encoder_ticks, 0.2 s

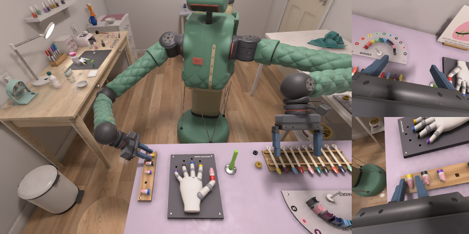R joints 61 41 -51 95 -74 86 -56, 802 -139 34, -16 66 -73, 97 25 0, 26. L joints 94 68 -80 121 -122 83 67, 774 389 192, 68 16 -72, 24 -97 1, 110. Torso joints 453. Base. Camera 1156 131 675, -67 -24 -71, -27 96 -7
2746,2513,1467,3127,1200,3028,1408,26,3117,2818,1141,3424,657,2990,2805,110,453,0,0,2048

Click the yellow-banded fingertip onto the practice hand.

2747,2513,1466,3127,1200,3029,1409,0,3117,2818,1141,3424,657,2990,2805,110,453,0,0,2048
